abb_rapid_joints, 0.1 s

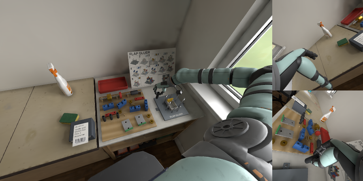R joints 35 91 -58 102 124 -32 -38, 424 -393 853, 0 0 -100, 71 70 0, 11, tips 12 27 104, 18 50 105, 3 51 105. L joints 37 136 -52 141 81 -25 59, 338 395 1030, -1 0 -100, -100 0 1, 81, tips 13 10 103, 18 -89 104, 3 -90 105. Torso joints 262. Base. Head -27 44. Camera 118 -38 1386, 56 -33 -76, -46 -89 5
T_ROB_R: MoveAbsJ [34.5,91.2,-58.3,102.1,124.4,-31.8,-38.0], vmax, fine, tool0;
T_ROB_R: g_MoveTo 11.0;
T_ROB_R: Set_thumb [12.4,26.8,104.4];
T_ROB_R: Set_index [18.4,50.1,104.9];
T_ROB_R: Set_middle [3.5,50.7,105.2];
T_ROB_L: MoveAbsJ [36.5,135.8,-51.9,140.5,81.2,-25.3,59.1], vmax, fine, tool0;
T_ROB_L: g_MoveTo 80.6;
T_ROB_L: Set_thumb [12.8,10.4,103.3];
T_ROB_L: Set_index [17.8,-89.1,104.2];
T_ROB_L: Set_middle [3.5,-89.6,105.2];
Set_torso [262.4];
Set_base [0.0,0.0,0.0];
Set_head [-27.4,44.2];

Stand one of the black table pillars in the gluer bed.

T_ROB_R: MoveAbsJ [27.9,91.2,-50.9,91.7,142.1,-42.4,-56.0], vmax, fine, tool0;
T_ROB_R: g_MoveTo 0.0;
T_ROB_R: Set_thumb [12.6,33.7,102.6];
T_ROB_R: Set_index [17.9,45.7,103.4];
T_ROB_R: Set_middle [3.1,48.0,103.6];
T_ROB_L: MoveAbsJ [36.5,135.8,-51.8,140.5,81.2,-25.4,59.1], vmax, fine, tool0;
Set_base [0.1,0.0,0.0];
